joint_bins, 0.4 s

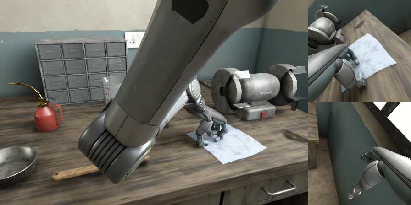R joints 14 53 121 45 -88 28, 568 -452 273, 0 0 -100, 100 0 0, 114, tips 18 -13 147, 25 124 148, 5 125 149, -15 125 145, -33 123 122. L joints -3 31 99 52 -63 -36, 496 401 -3, 0 0 -100, -82 58 0, 14, tips 20 -33 128, 20 -79 129, 7 -52 88, -12 -48 79, -26 -47 71. Torso joints 883. Camera -170 280 435, 81 43 -40, 47 -88 1

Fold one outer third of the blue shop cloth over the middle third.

128 128 128 128 128 128 255 128 128 128 128 128 128 128 128 128 128 128 128 128 128 128 119 138 130 139 135 125 33 128 128 128 128 128 128 128 128 128 128 128 128 128 128 128 128
